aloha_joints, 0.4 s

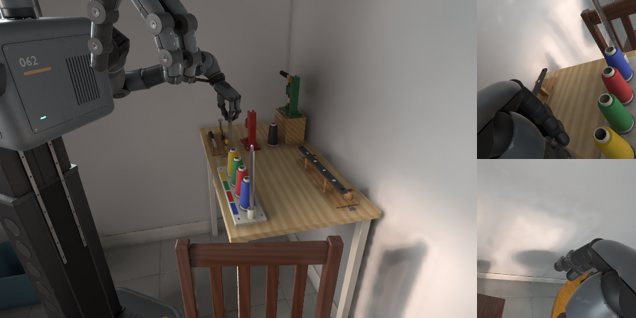R joints 87 92 -51 128 90 -84 60, 514 -208 575, 0 1 -100, 100 0 0, 96, tips 17 -13 122, 29 106 123, 6 107 125, -18 107 121. L joints -43 36 46 127 80 -73 -34, 292 523 239, 3 -1 -100, -96 29 -3, 4, tips 17 -37 123, 24 -55 125, 6 -58 125, -14 -43 57. Torso joints 768. Base. Camera 729 -473 628, -33 82 -47, 93 36 -2
[-0.745, 0.636, 0.811, 2.219, 1.394, -1.280, -0.586, 0.04, 0.017, -0.037, 0.123, 0.024, -0.055, 0.125, 0.006, -0.058, 0.125, -0.014, -0.043, 0.057, 1.524, 1.602, -0.897, 2.231, 1.571, -1.472, 1.047, 1.00, 0.017, -0.013, 0.122, 0.029, 0.106, 0.123, 0.006, 0.107, 0.125, -0.018, 0.107, 0.121, 0.768, 0.000, 0.000, 0.000]

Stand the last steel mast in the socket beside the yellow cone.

[-0.745, 0.637, 0.812, 2.219, 1.394, -1.281, -0.586, 0.97, 0.018, 0.010, 0.123, 0.029, -0.105, 0.123, 0.006, -0.103, 0.126, -0.017, -0.101, 0.123, 1.524, 1.602, -0.898, 2.230, 1.571, -1.472, 1.047, 1.00, 0.017, -0.013, 0.122, 0.029, 0.106, 0.124, 0.006, 0.107, 0.125, -0.018, 0.107, 0.121, 0.768, 0.000, 0.000, 0.000]
